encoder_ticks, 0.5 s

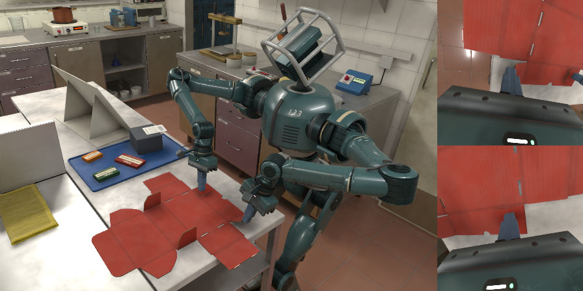R joints 105 35 -111 117 -93 60 -100, 414 -68 20, 18 21 -96, 6 -98 -20, 0. L joints 106 56 -107 123 -89 67 -114, 412 170 46, 18 -21 -96, -2 -98 21, 0. Torso joints 344. Base. Camera 978 722 751, -54 -68 -50, -79 61 3
3243,2446,789,3385,989,2736,914,0,3249,2687,834,3447,1031,2807,755,0,344,0,0,2048

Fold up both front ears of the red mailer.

3232,2442,782,3380,981,2727,916,0,3233,2527,828,3414,998,2775,887,0,342,0,0,2047
